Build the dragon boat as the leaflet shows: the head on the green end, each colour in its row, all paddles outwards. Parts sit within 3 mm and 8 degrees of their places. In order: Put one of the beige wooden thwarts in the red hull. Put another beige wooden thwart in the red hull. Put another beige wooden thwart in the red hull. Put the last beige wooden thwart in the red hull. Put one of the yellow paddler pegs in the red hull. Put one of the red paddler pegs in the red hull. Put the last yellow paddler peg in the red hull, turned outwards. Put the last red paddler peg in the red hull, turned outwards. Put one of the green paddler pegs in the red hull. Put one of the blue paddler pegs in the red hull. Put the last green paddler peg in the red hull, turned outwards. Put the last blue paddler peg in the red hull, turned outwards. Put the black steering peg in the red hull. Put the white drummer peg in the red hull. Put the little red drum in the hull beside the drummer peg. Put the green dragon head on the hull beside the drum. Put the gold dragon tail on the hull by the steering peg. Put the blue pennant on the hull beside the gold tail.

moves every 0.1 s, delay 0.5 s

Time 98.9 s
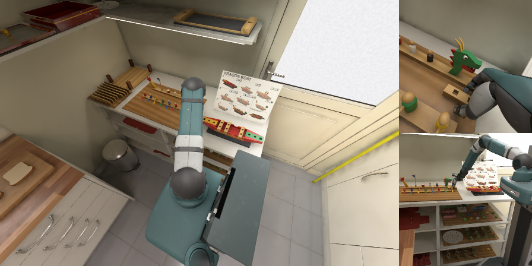C555 R487704459470594515545500589017t515525625i515570626m506543574e491589366 E435555

Rt501507497i501492497m500500497
R500499500t501510496i502488496
R500494500m500500497
R500488500i501491498m500500497
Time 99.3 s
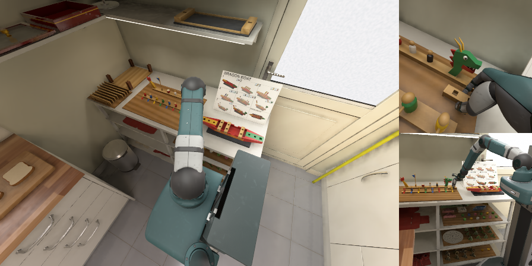C555 R487703459470594515545500589010t515530625i515566626m506543574e491589366 E435555

R501479499m500500497
R502472497m500500497
R505463491500501500500
R509456485500502500500i501490497m500500497
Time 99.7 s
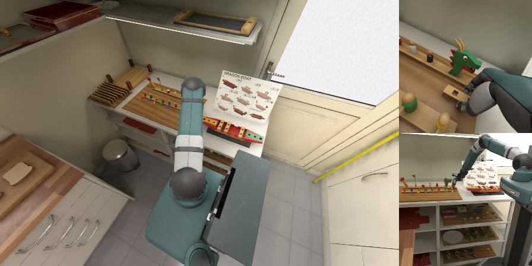C555 R487703459470594515545500589009t515530624i516564625m506544571e491588365 E435555

R513456478500503500500
R516460472499503500500m500500497
R520469466499504500500
R523479460499505500500m500501498
